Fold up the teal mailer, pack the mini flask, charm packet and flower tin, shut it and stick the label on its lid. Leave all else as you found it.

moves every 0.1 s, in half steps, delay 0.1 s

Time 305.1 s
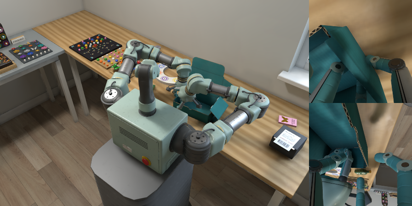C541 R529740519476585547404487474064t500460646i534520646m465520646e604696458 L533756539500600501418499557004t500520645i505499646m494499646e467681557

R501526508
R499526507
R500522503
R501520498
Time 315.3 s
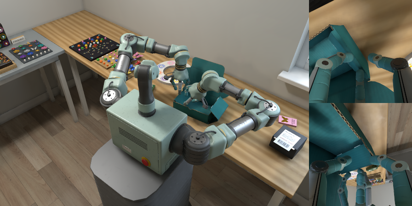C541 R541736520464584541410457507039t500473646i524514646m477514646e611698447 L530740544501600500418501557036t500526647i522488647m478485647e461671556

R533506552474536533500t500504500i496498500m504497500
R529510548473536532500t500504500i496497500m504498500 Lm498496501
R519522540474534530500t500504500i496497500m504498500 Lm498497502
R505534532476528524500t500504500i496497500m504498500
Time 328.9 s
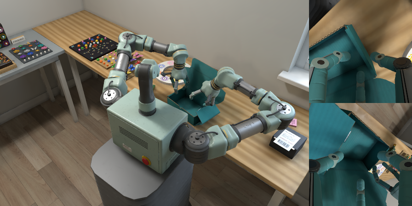C541 R555727508463584540442446561077t500454647i540523647m460524647e618687432 L528738544500600501437500578046t500531647i527484647m473485647e459669556

R592512376494516495500
R590524382495512496500
R573530400497508498500
R556526425m500499500
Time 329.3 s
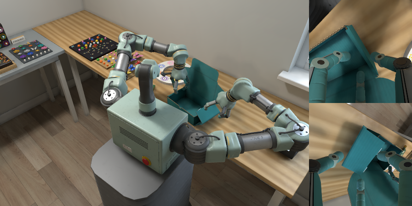C541 R573730485469586541447449568076t500454647i540523647m460524647e623689399 L528738543500600501439500579046t500531647i527484647m473485647e459668555

R531516458
hold
hold
hold
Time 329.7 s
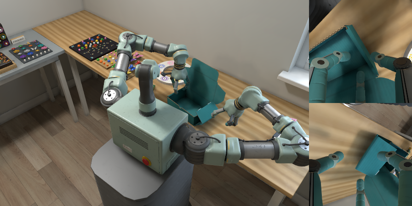C541 R577732480469586540447449568076t500454647i540523647m460523647e623690392 L528738543500600501439500579046t500531647i527484647m473485647e459669555

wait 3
R497496498
R494496498 L496496499
hold
hold
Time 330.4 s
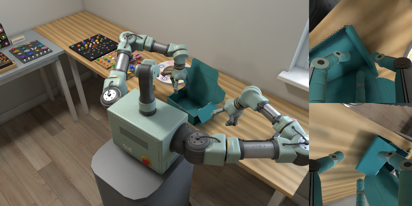C541 R577732480469586540447449568076t500454647i540523647m460523647e623690392 L528738544500600501439500579046t500531647i527484647m473485647e459668555

L498498499
hold
Lt500499500
L496512499t500495500i496503500m504503500
L494532501t500495500
L492550501t500495500i496502500m504502500
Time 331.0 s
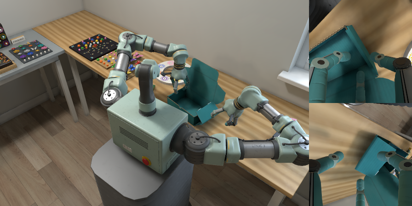C541 R577732480469586540447449568076t500454647i540523647m460523647e623690392 L528739544500600501439500579041t500528647i525486647m475486647e459670556

L490560503t500495500i496502500m505502500
L492548501t500495500i496502500m505502500
L494528501t500495500i496502500m504503500
Lt500495500i496502500m504503500
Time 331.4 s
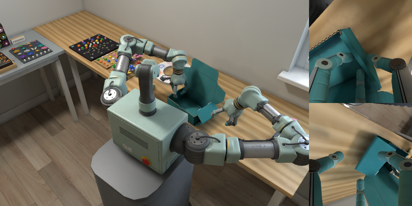C541 R577732480469586540447449568076t500454647i540523647m460523647e623690392 L527748544500600501439499579031t500522647i521488647m480488647e459674557

Lt500495500i496502500m504503500
Lt500495500i496503500m505502500
Lt500495500i496503500m505502500
R510510510498496499500 L501498498500496500500t500495500i496503500m505503500
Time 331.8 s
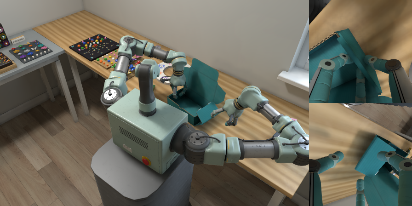C541 R577732480469586540447449568076t500454647i540523647m460523647e623690392 L526749544500600501439499579020t500516647i517490647m485491647e459675557

R529528528498492499500 L505498497500492500500t500500499i495503500m501501500e512496497
R545548543498486499500 L511498496500486500500i495503499
R555556550500484500500 L514498495500484500500t500494498i496502498m505504497
R550562547500484500500 L515498494500482500500t500487495i492505494m512508493
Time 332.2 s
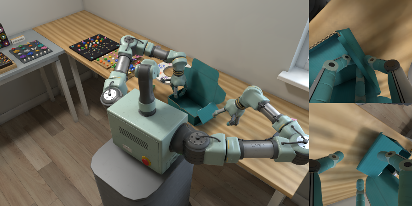C541 R580736483468587538444450566076t500454647i540523647m460523647e623693395 L527749544500600501436499577015t500516647i512493647m487492647e460675557

R540566539500484500500 L514498495500484500500t500482492i486509491m518512489
R523564526501486498500 L511498496500484500500t500482491i486510491m517514489
R509556515501488498500 L508496496500488500500i489510492m511514491
R499538504 L505496497500492500500t500484492m509514492
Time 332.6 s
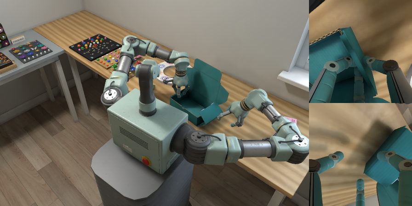C541 R588748491464587534438450560076t500454647i540523647m460523647e623700401 L530749543500600501428499570006t500513647i508493644m495492644e463675557

R497520500 Li490510493m508514492
hold
R498498499500500500500 Lt500483491i491511493m508515492
hold
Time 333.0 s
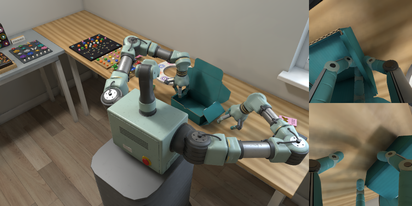C541 R588753491463587534436450558076t500454647i540523647m460523647e623703402 L531749543499600501426499567006t500513647i508494644m494493645e464675556

hold
R496498499 Li492511493m507516492
R483496489500506500500
R469494481500512500500
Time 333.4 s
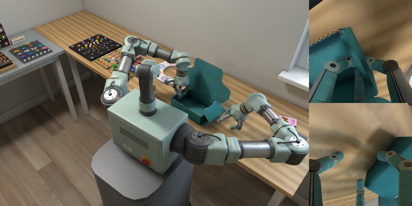C541 R588753491463587534436450559076t500454647i540523647m460523647e623703402 L531749543499600501426499567006t500513647i508494644m494493645e464675556

R459490471500516500500
R457488471500516500500 Lt500482490i493511494m506516492
R463482486
R469476504 L498498499
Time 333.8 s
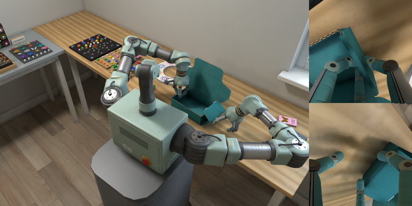C541 R582752487466587537442450564076t500454647i540523647m460523647e623702399 L531749543499600501426499567006t500513647i508494644m494493645e464675556

R474470520502500501500 Li494511494m505517493
R475472526503500502500
R473474527505500504500
R471478528 Li495511495
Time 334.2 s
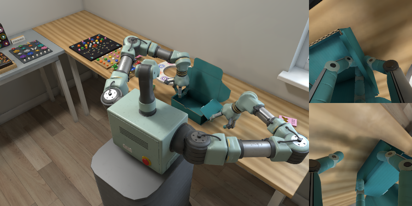C541 R577747491465586538443448564076t500454647i540522647m460523647e623700403 L531749543499600501426499567006t500514647i508494644m494494645e464675556

R473482527503500502500i500501500
R475486526503500502500
R477490523503500502500 Lt500480489i496511495m503515494
R480494520503500502500i501502500
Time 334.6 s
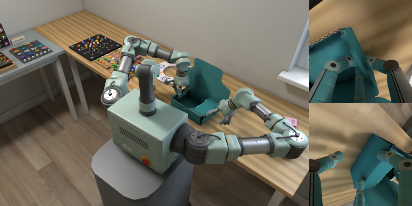C541 R573745495464584540443446563076t500454647i539522647m460523647e623700408 L531749543499600501426499567005t500515647i508495644m495494644e464675556

R485500513
R491506505
R494506501
hold
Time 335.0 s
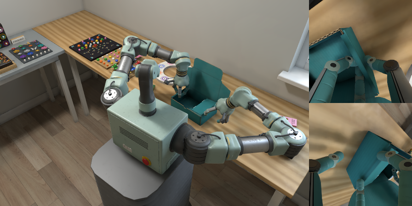C541 R571745497463584540444445562076t500454647i540522646m460523647e623700410 L531749543499600501426499567005t500515647i508495644m495495644e464675556

R497504500i501502500
Ri501502500m501500500
hold
R494502501497500498500 Lt500484492i497508497m504507497
R493500502489500491500m501499500 Lt500494498i499503499m501504499
R492496504481500482500 Lt500501500i501500500m499500500
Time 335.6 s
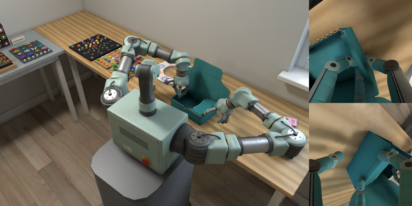C541 R572745497463584541444445562077t500454647i540523646m460524647e623700411 L531749543499600501426499567006t500515647i508495644m495494645e464675556

R492494504473500476500i500502501 Lt500502500i502499500m498499500
R490494503468502473500m501499500 Lt500502499i503498500m497499500
R490494503468502473500 Lt500502499i504498500m496498500
R492494504469502471500 Lt500503499i505497501m492497501
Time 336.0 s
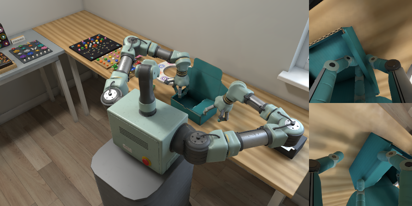C541 R571744497475593528438462569076t500454647i540523646m460524646e621690422 L531749543499600501426499567012t500519648i511494645m493493645e464675556

R492496504469500471500i500503501 Lt500502498i505497501m492497501
R493498502471500472500 L498492499t500500499i504498502
R494500501478502480500 L502460494i503498501m496499501
L510424487498500496500
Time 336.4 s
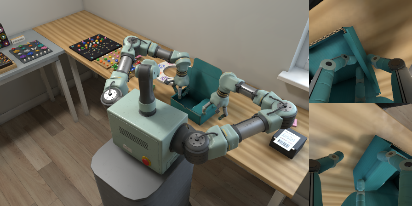C541 R571742498488598514434482573076t500454647i540523646m460523646e617682432 L531749543499600501426499567022t500522646i515491646m485490646e464675556

L526408467490502490500t500499500
Ri501504502 L542418446478506480500
L558446429466508468500t500498500
L569470422458510460500t500499500
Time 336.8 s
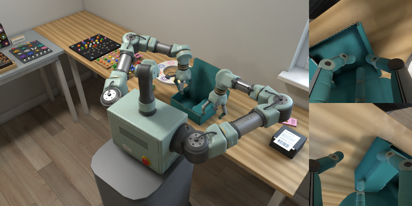C541 R571742498492599509434488574076t500454647i539522646m460524646e615679435 L535736538505600496427506568024t500521647i517490646m483490646e464670555

L574492416453510456500
R499508502498500496500i502504501m499500500 L574502416455510454500
Ri503504501 L564506425461508459500
R498508499 L548504441470506467500
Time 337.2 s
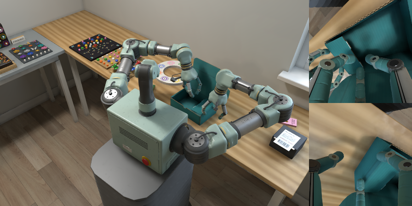C541 R571742498491599509434488574075t500454647i539522647m461523646e615679435 L548732523527591470437541566024t500520647i517490646m483490646e464681558

L527502465480504480500
hold
hold
hold
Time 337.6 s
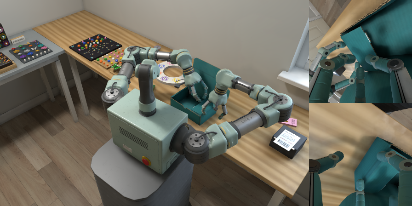C541 R571742498492599508434488574075t500454647i539523646m460523646e615679435 L555733515539581457446558561024t500520647i517490646m483490646e464691558

Ri503505502
hold
Ri504505502
L498500499
L500500500
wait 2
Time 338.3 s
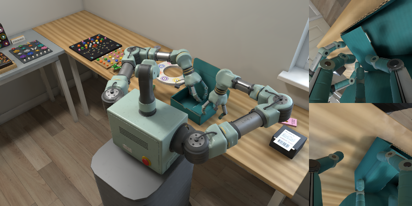C541 R571742498492599508434488574075t500454647i539523647m460523646e615679435 L555733515539581457446559561024t500520647i517490646m483490646e464691558

Ri505505501
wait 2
L498506499t500495500i496502500m503502500
L500512497
Ri505505502 L501518496t500495500i496502500m504502500
L501518496500498500500t500495500i496502500m504502500
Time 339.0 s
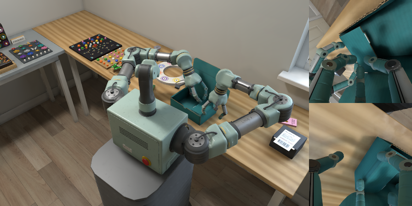C541 R571742498492599508434488574076t500454647i539523646m460523646e615679435 L556735515539581456446559561017t500516647i514492646m486491646e464692558

L501518496t500495500i496502500m504502500
L501520496t500495500i496503500m504503500
Ri506505501 L501528498t500495500i496503500m504503500
L498538499t500495500i496503500m504503500
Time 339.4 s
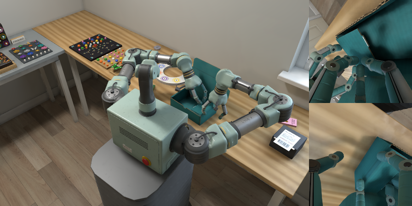C541 R571742498492599508434488574076t500454647i539523647m460523646e615679435 L556738515539581457446559560006t500510647i510494647m490494647e465694558

L498544499t500495500i496502500m504502500
L500544497i495503500m505503500
L503544492t500496498i496503498m504503498e507524498
L507542491t500494497i494504496m506504496e510520497
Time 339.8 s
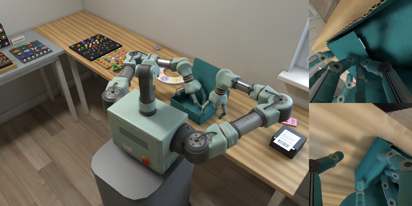C541 R571742498492599508434488574076t500454647i540523646m460523646e615679435 L556747514539581457446559560000t500506648i507495648m493495648e465699558

Ri506506502 L510540487i494504496m506504496
L511534486
L514528483i494504497m506504497
L516522480
